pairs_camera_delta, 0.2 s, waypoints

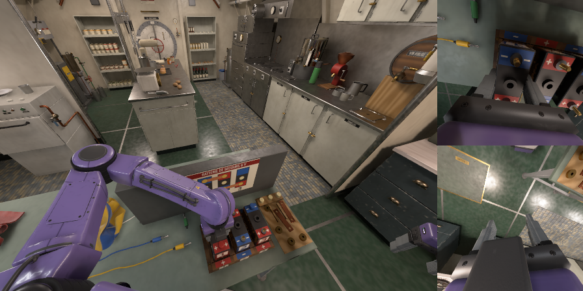R 552 316 413, 0 76 65, -77 -42 48, 66. L -5 310 516, 0 75 66, 96 -19 22, 56. Base. Head 12 41. Camera 690, 0 -76 -66

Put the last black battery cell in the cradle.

R: position x=+0 y=+0 z=-1 rotation rx=+0.0 ry=+0.1 rz=-0.2 | L: position x=+0 y=+0 z=-3 rotation rx=+0.1 ry=+0.0 rz=+0.0 grip=-16
